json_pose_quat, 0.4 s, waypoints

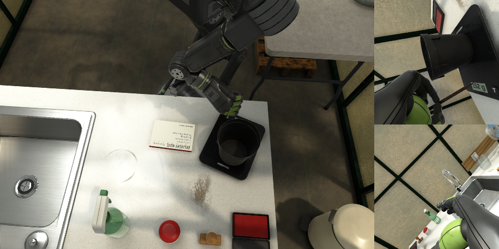R 360 -80 412, -1 99 -14, 100 1 -1, 96, tips 15 -12 123, 21 106 124, 4 106 125, -13 107 122, -28 104 102. L 215 450 144, -77 33 -54, -41 -91 4, 0, tips 18 -35 106, 19 -50 108, 7 -45 62, -10 -43 56, -22 -42 51. Camera 642 687 891, -30 -34 -89, -75 66 0
{"right": {"position": [0.360, -0.080, 0.412], "rotation": [0.468, -0.536, -0.533, -0.458], "gripper": 0.096, "thumb": [0.015, -0.012, 0.123], "index": [0.021, 0.106, 0.124], "middle": [0.004, 0.106, 0.125], "ring": [-0.013, 0.107, 0.122], "little": [-0.028, 0.104, 0.102]}, "left": {"position": [0.215, 0.450, 0.144], "rotation": [0.085, -0.856, 0.193, 0.471], "gripper": 0.000, "thumb": [0.018, -0.035, 0.106], "index": [0.019, -0.050, 0.108], "middle": [0.007, -0.045, 0.062], "ring": [-0.010, -0.043, 0.056], "little": [-0.022, -0.042, 0.051]}}

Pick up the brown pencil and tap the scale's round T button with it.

{"right": {"position": [0.361, -0.080, 0.411], "rotation": [0.468, -0.535, -0.533, -0.459]}, "left": {"position": [0.193, 0.444, 0.127], "rotation": [0.120, -0.817, 0.228, 0.516], "thumb": [0.018, -0.040, 0.104], "index": [0.020, -0.045, 0.104], "middle": [0.007, -0.045, 0.063], "ring": [-0.010, -0.043, 0.055]}}
